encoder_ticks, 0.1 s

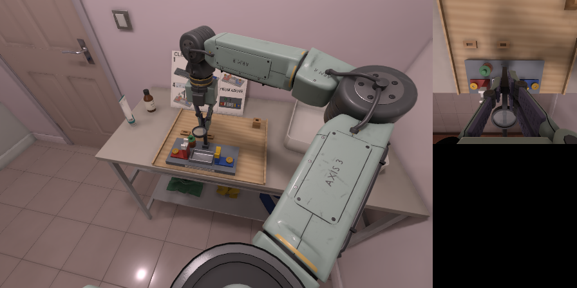R joints 30 110 -87 100 -70 90 67, 686 187 149, 1 -1 -100, 7 -100 1, 11. Torso joints 546. Camera 232 21 568, 65 18 -74, 26 -96 0
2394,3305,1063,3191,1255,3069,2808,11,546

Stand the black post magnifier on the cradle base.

2393,3301,1058,3194,1250,3065,2809,7,546
